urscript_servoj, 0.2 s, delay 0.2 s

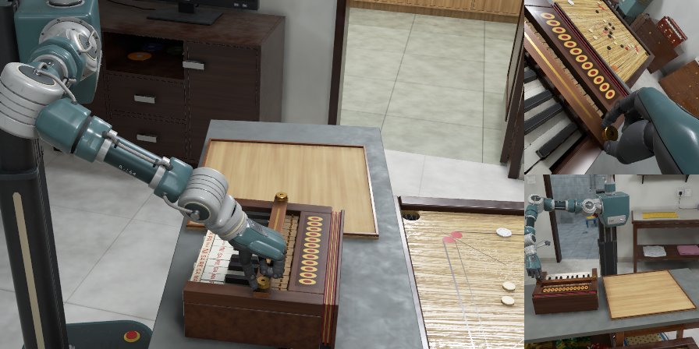R joints 32 104 -60 91 123 -28 -32, 416 -561 147, 1 -1 -100, 100 9 1, 4, tips 7 32 125, 24 57 125, 6 45 69, -10 42 62, -22 41 56. Torso joints 729. Base. Camera 259 -1616 960, 12 86 -49, 99 -13 2
servoj([0.5538, 1.8075, -1.0507, 1.5923, 2.1421, -0.4834, -0.5636])
rq_move(244)
set_thumb([0.007, 0.032, 0.125])
set_index([0.024, 0.057, 0.125])
set_middle([0.006, 0.045, 0.069])
set_ring([-0.010, 0.042, 0.062])
set_little([-0.022, 0.041, 0.056])
set_torso([0.729])
set_base([0.000, 0.000, 0.0000])

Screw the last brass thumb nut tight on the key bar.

servoj([0.5548, 1.8051, -1.0502, 1.5886, 2.1435, -0.4839, -0.5657])
rq_move(255)
set_thumb([0.019, 0.045, 0.120])
set_index([0.018, 0.049, 0.122])
set_middle([0.006, 0.045, 0.068])
set_base([0.000, 0.000, 0.0007])
